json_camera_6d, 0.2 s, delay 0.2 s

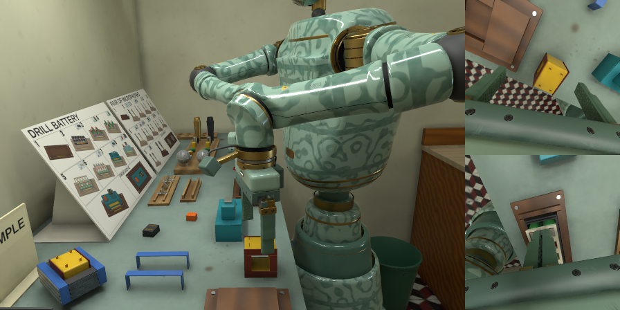R 48 57 938, 3 96 29, -100 2 5, 2. L 43 131 594, 4 96 29, -22 -27 94, 110. Base. Camera 1198, -3 -96 -29
{"right": {"position": [0.048, 0.057, 0.938], "rotation": [-0.044, 0.290, -0.956, -0.999, 0.018, 0.051], "gripper": 0.002}, "left": {"position": [0.043, 0.131, 0.594], "rotation": [-0.975, 0.096, -0.201, -0.220, -0.272, 0.937], "gripper": 0.110}, "base": [0.000, 0.000, 0.000]}

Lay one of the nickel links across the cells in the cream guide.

{"right": {"position": [0.048, 0.058, 0.939], "rotation": [-0.044, 0.290, -0.956, -0.999, 0.018, 0.052], "gripper": 0.013}, "left": {"position": [0.043, 0.131, 0.594], "rotation": [-0.975, 0.096, -0.201, -0.220, -0.272, 0.937], "gripper": 0.110}, "base": [0.000, 0.000, 0.000]}
